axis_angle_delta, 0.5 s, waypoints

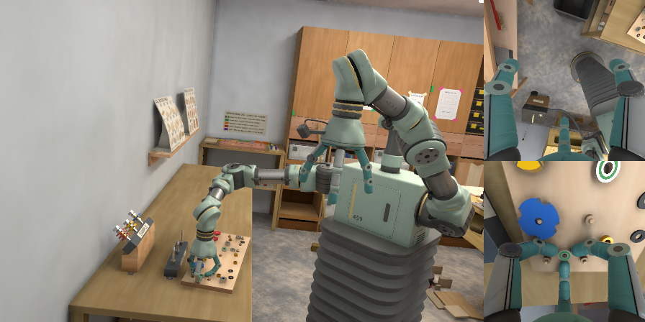R 476 -395 16, 0 0 -100, -12 99 0, 24, tips 0 -20 132, 17 10 132, -18 10 132. L 562 114 504, 0 0 -100, 0 -100 0, 142, tips 0 82 147, 71 -41 147, -71 -41 147. Base. Camera 1254 514 711, -69 -69 -22, -72 69 10

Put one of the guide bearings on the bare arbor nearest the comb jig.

right position: -0.1 0.0 -0.2; rotation: 0.26 0.94 0.23 0.2; gripper: 0.1; thumb: 0.0 0.5 0.0; index: -0.6 -0.4 0.0; middle: 0.7 -0.4 0.0
left position: 0.0 0.0 0.0
base: 0.0 0.0 0.0
